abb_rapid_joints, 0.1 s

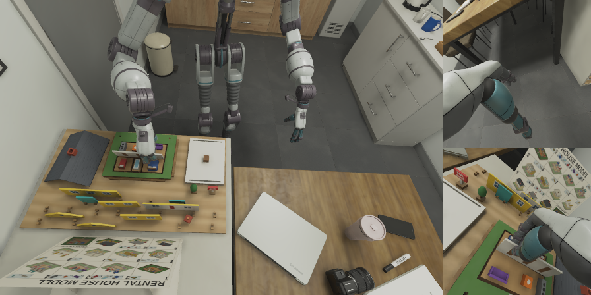R joints 0 36 3 122 23 -83 26, 482 -402 850, -16 -2 -99, 97 -21 -15, 0, tips 21 48 153, 33 69 155, 9 69 154. L joints -25 28 6 109 29 -46 6, 304 390 621, -14 -9 -99, -99 -3 15, 119, tips 22 14 152, 30 -130 154, 6 -130 154. Torso joints 556. Base. Camera 964 -267 1661, -49 17 -85, 20 98 8
T_ROB_R: MoveAbsJ [-0.2,36.2,3.2,121.8,22.6,-83.4,26.1], vmax, fine, tool0;
T_ROB_R: g_MoveTo 0.0;
T_ROB_R: Set_thumb [21.4,48.5,152.9];
T_ROB_R: Set_index [33.0,68.9,154.5];
T_ROB_R: Set_middle [9.3,68.8,154.4];
T_ROB_L: MoveAbsJ [-25.1,27.9,6.1,108.9,29.1,-45.7,6.5], vmax, fine, tool0;
T_ROB_L: g_MoveTo 119.0;
T_ROB_L: Set_thumb [21.5,13.6,151.9];
T_ROB_L: Set_index [29.9,-129.6,153.6];
T_ROB_L: Set_middle [5.8,-130.1,154.5];
Set_torso [555.6];
Set_base [0.0,0.0,0.0];

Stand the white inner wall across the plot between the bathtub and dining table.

T_ROB_R: MoveAbsJ [-0.3,36.1,3.0,121.5,22.4,-83.0,26.0], vmax, fine, tool0;
T_ROB_R: Set_thumb [24.5,76.0,141.5];
T_ROB_R: Set_index [30.9,56.4,149.8];
T_ROB_R: Set_middle [7.9,56.1,148.3];
